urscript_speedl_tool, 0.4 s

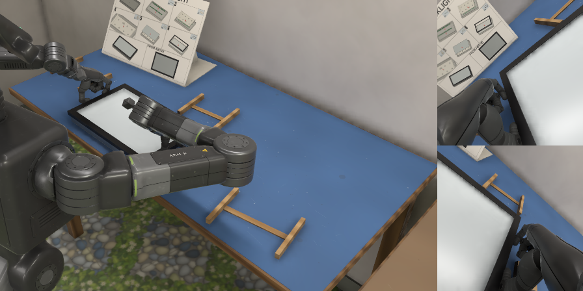R -122 945 1150, 1 100 0, 69 -1 73, 30, tips 16 16 107, 16 78 108, 6 44 74, -10 40 66, -22 39 59. L -406 945 1419, 0 100 1, -69 1 -72, 31, tips 16 -15 107, 16 -78 108, 7 -43 74, -10 -40 66, -21 -39 60. Base. Camera 971, 0 63 78, 100 0 0

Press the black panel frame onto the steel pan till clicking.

speedl(in_tool([0.005, 0.000, 0.005, 0.00, 0.00, 0.00]), a=5) # right
rq_move(170) # right
set_thumb([-0.003, -0.002, 0.002]) # right
set_index([0.000, -0.001, -0.003]) # right
set_middle([0.000, 0.000, 0.000]) # right
set_ring([0.000, 0.000, 0.000]) # right
set_little([0.000, 0.000, 0.000]) # right
speedl(in_tool([0.006, 0.000, 0.005, 0.00, 0.00, 0.00]), a=5) # left
rq_move(174) # left
set_thumb([0.000, 0.000, 0.000]) # left
set_index([0.000, 0.000, 0.000]) # left
set_middle([0.000, 0.000, 0.000]) # left
set_ring([0.000, 0.000, 0.000]) # left
set_little([0.000, 0.000, 0.000]) # left
set_base([0.000, 0.000, 0.000])
